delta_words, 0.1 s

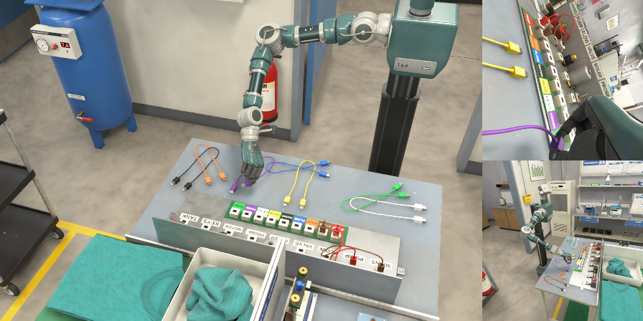R -30 1138 1119, -31 90 -30, 37 -18 -91, 6, tips 16 31 125, 16 59 126, 7 44 65, -10 42 58, -21 41 53. Base. Camera 2003, -4 68 73, 100 5 0

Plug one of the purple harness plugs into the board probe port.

R up 15 near 8 tipaway 4 cw 11 tipright 14 close 6t501508498i501491497m500500501r500500500l501500500 B500500500
